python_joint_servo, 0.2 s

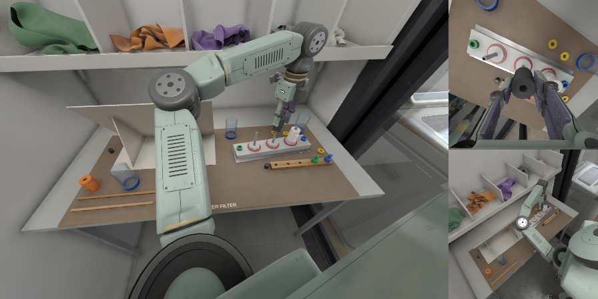R joints 5 113 81 84 68 100 -104, 567 -417 972, 0 0 -100, 20 -98 0, 35. Torso joints 577. Base. Head -24 47. Camera 229 -32 1306, 62 -28 -73, -41 -91 0
arm.servo_j([0.088, 1.968, 1.419, 1.461, 1.181, 1.752, -1.817])
arm.gripper.move(0.035)
torso.move(0.577)
base.move(0.000, 0.000, 0.000)
head.move(-0.421, 0.821)

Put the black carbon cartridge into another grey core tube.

arm.servo_j([0.080, 1.946, 1.439, 1.495, 1.200, 1.721, -1.828])
arm.gripper.move(0.031)
